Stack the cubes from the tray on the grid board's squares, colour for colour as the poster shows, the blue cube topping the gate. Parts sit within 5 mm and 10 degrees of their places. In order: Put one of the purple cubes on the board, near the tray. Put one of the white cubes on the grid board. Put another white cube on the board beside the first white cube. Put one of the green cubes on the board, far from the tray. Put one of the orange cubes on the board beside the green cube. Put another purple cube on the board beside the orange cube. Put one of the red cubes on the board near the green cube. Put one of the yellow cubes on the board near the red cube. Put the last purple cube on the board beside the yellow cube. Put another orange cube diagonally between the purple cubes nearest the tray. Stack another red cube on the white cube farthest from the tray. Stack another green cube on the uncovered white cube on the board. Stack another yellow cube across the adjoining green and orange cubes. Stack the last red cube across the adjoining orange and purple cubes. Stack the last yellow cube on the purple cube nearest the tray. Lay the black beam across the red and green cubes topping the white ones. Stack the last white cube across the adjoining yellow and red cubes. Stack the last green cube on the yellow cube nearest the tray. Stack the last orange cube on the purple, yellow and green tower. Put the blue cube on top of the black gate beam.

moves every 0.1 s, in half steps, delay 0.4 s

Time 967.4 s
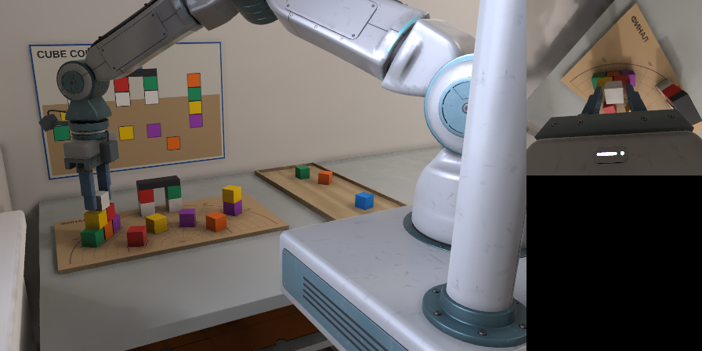C517 R419578459500600500518500598044e496481442

R502454502
R509432507500502500500
R521426517500506500500
R543450540500514500500e543462518
R566482563500520500500
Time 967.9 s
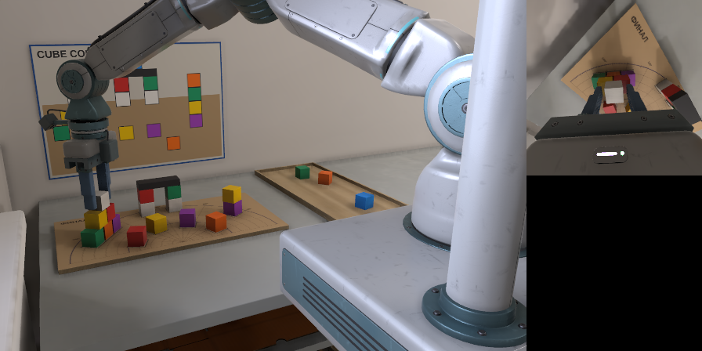C517 R419575459500600500518500598044e497478441

R578506575498520500500
R580514575498520500500
R580516573500522500500
R580516575500522500500
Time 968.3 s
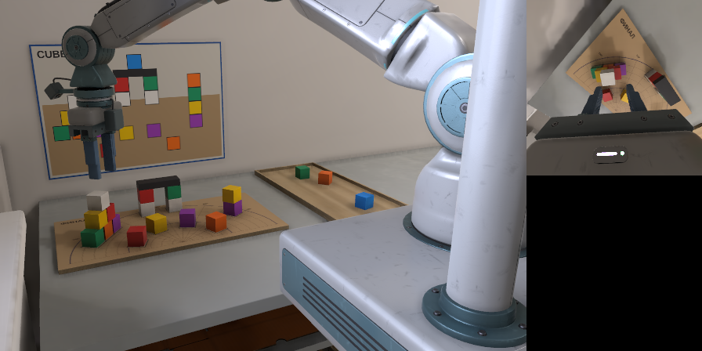C517 R425563465500600500525500597044e506470444

R580516575500520500500
R578516575500520500500
R578518575500522500500
R580518575500522498500e543508530
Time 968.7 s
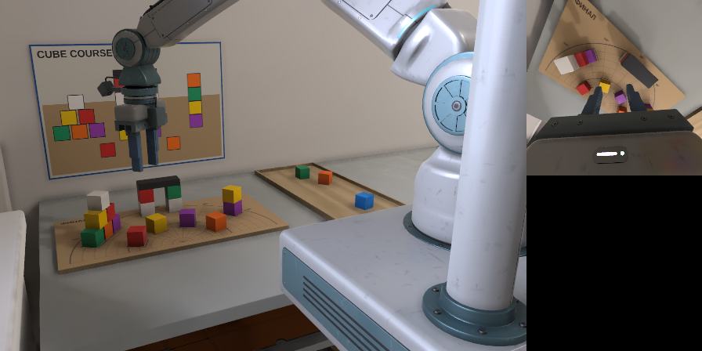C517 R443566481500600500540500592044e516467450

R580518573500520498500e543512530
R578516573500520500500e543512528
R578516573500520500500e540514526
R578516575502522500500e538516526
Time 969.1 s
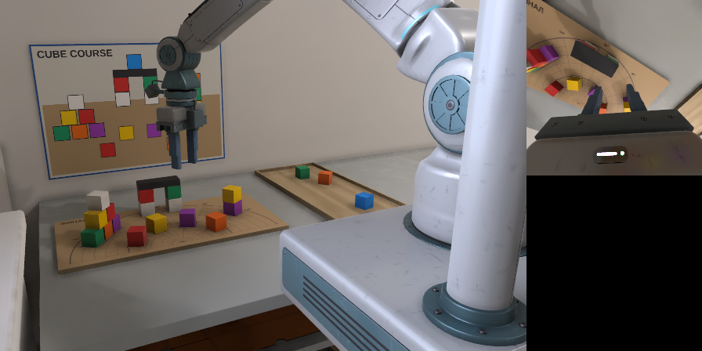C517 R460569497500600500554500584044e526467456

R578518573500522500500
R578516573500520500500
R580518573500520500500
R578516575502522500500
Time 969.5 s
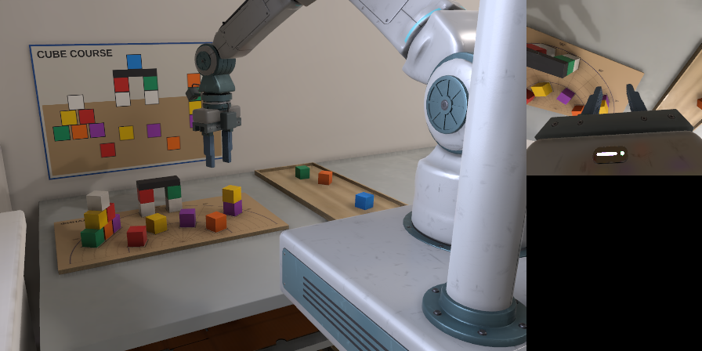C517 R477573513500600500566500575044e535470462

R578516575500522500500
R578516573500520500500
R580518573500520500500
R578518573502520500500
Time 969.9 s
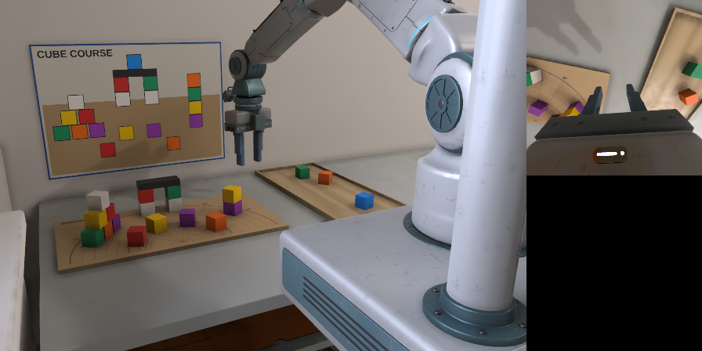C517 R494577528500600500577500564044e542476468

R573518570502520500500
R568516562500518500500
R554514550500514500500
R538514535500510500500
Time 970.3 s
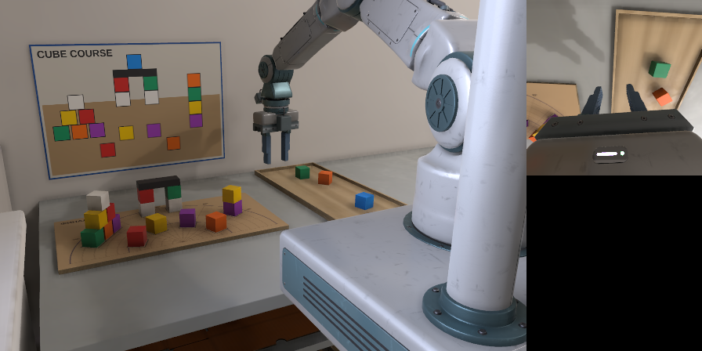C517 R511580544500600500586500551044e548486474

R517508518502506500500
R505504505
hold
hold
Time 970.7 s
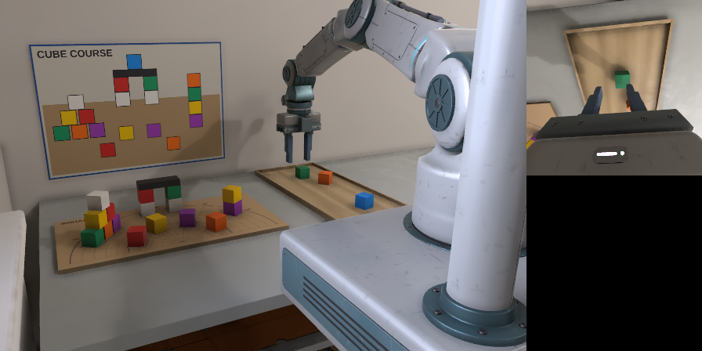C517 R524584556500600500591500540044e551498478

R500516500
R500530500500502500500
R498536500
R498532500
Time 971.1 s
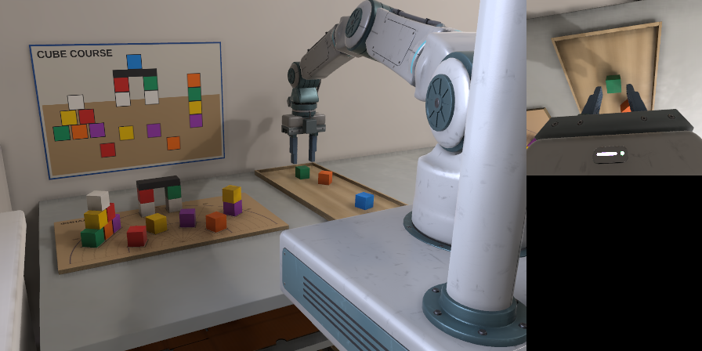C517 R525585558500600500592500539044e551498478

R500524500
R502516500
R500508500
hold
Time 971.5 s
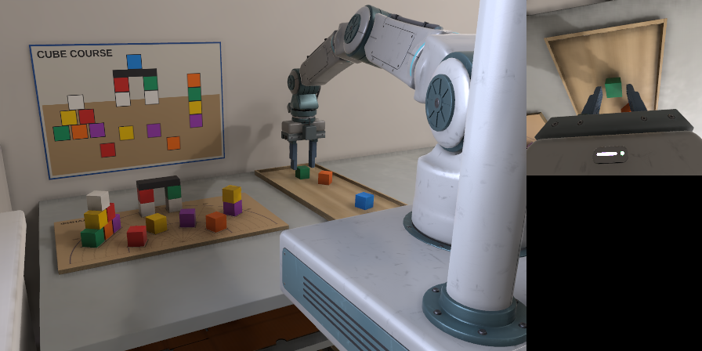C517 R525591558500600500593500538044e551502479

hold
hold
R502498500500500500460
R500498500500500500460
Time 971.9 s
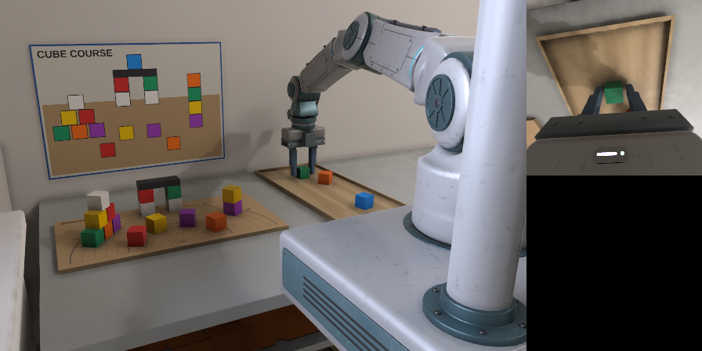C517 R525594558500600500592500538044e550504479

R500500500500500500464
hold
R497492494500498500500
R492476485500494500500
R479464469500490500500
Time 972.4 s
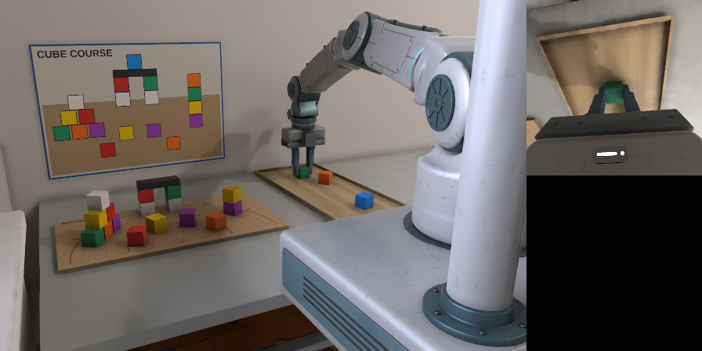C517 R525594558500600500592500538029e550504479

R465466445500484500500e507424483
R452470424500480500500
R446472415498478500500
R444474413498476500500
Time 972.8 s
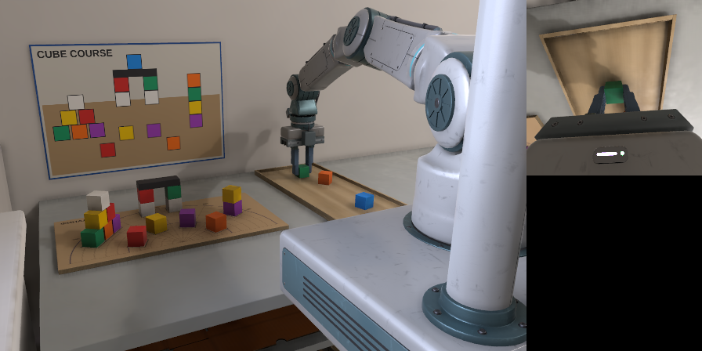C517 R524590556500600500591500541029e551497477

R444476413498476500500
R446476413500478500500
R446476411500478500500
R444476412498476498500
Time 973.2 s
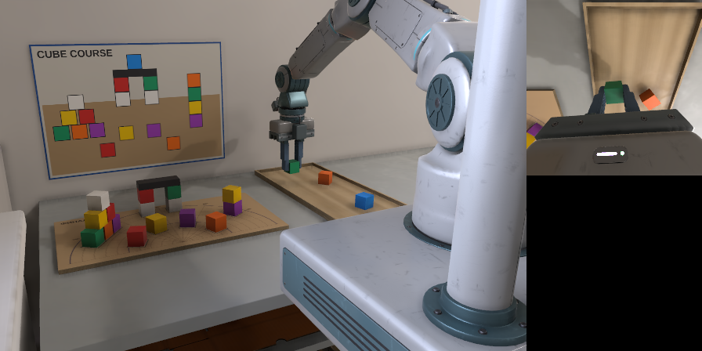C517 R514584540500600500584500554029e550479471

R444476413498476498500
R444476413500478500500
R446476413500478500500e485462466
R446478415498478500500
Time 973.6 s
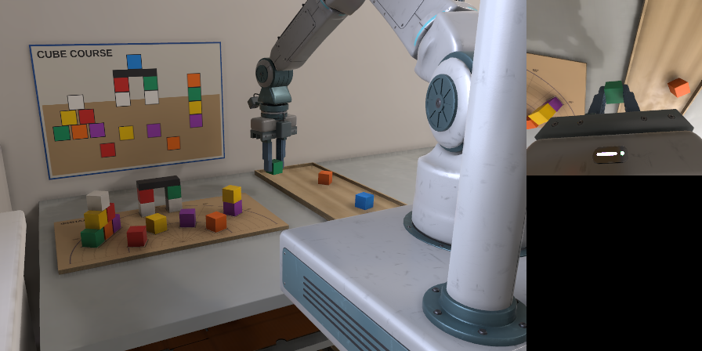C517 R502579521500600501574500568029e546467464

R449482419498478500500
R455490432500482500500
R468502450500486500500
R481508471498492500500
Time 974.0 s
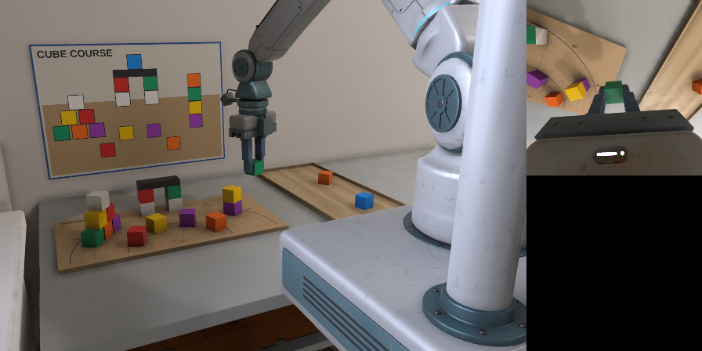C517 R490574502500600500561500579029e541459456

hold
R499500496500498500500
hold
hold
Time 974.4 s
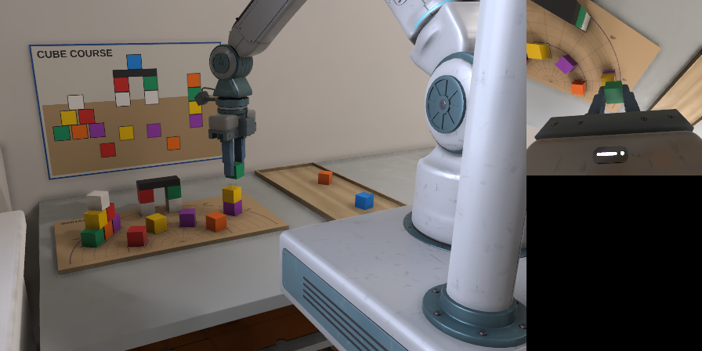C517 R481573489500600500551500586029e537456453

R500514502
R500526500
R500526500
R500514500
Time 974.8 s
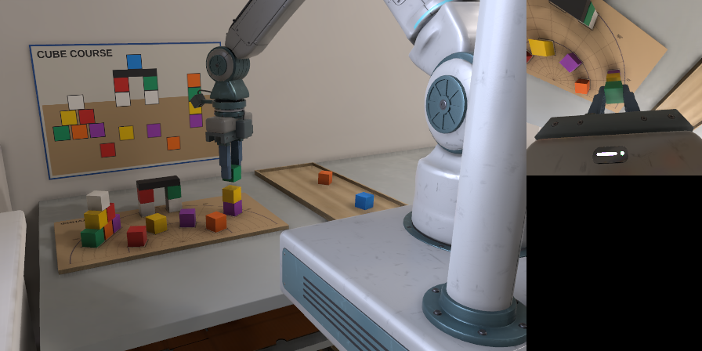C517 R481573488500600500550500587029e537456452

R500506500
hold
hold
R500502500500502500515
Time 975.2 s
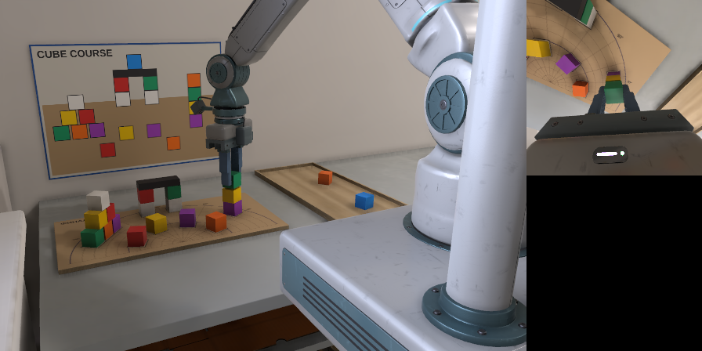C517 R481577488500600500550500587029e536458454

hold
R500502500500500500500
hold
R502488500
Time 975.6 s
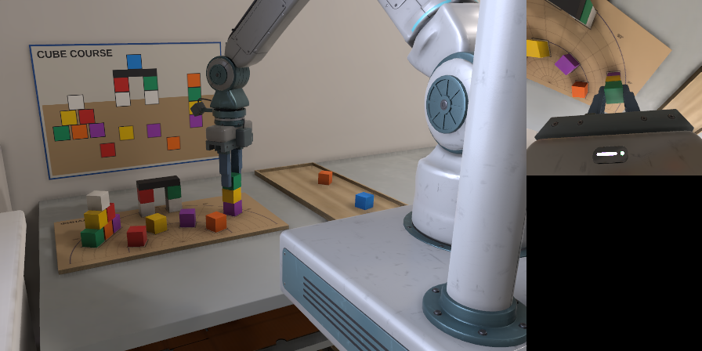C517 R481577488500600500550500587043e536458454

R500468500
R505446503
R509428509
R526438524500498500500
